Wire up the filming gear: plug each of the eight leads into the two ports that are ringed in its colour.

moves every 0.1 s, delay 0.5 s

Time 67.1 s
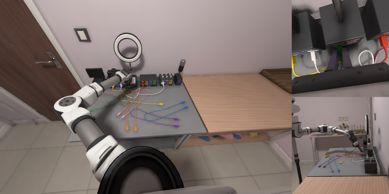C547 R465642417498586551600500505012e425578307

hold
hold
R500499499500500500511
hold
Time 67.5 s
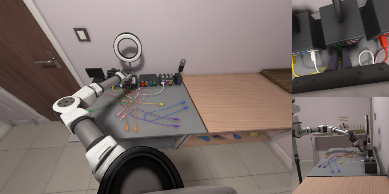C548 R465642416498585553600500505012e425577306

hold
hold
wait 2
R500497496500499500500
R501490488
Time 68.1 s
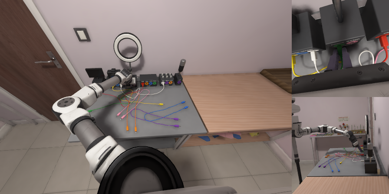C548 R465642416498585553600500505014e425577306

R501485481500495500508
R501484478500488500500
R501487477500482500500
R501490477500480500500
R500492477499480500500e501488500
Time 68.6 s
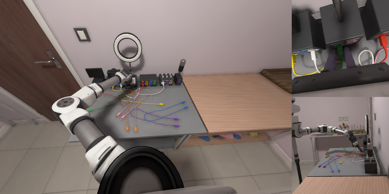C548 R465642415497585553600500505023e424577305

R500494477499480499500e502488501
R500495477499480499500e502490501
R500496477500480500500e503494503
R500496477500480500500
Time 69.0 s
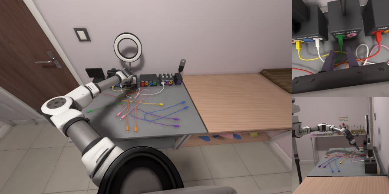C548 R465635406488585552597500523031e421571301

R501497477499480500500
R501499476499480500500
R501499476499480500500
R500500476500480500500
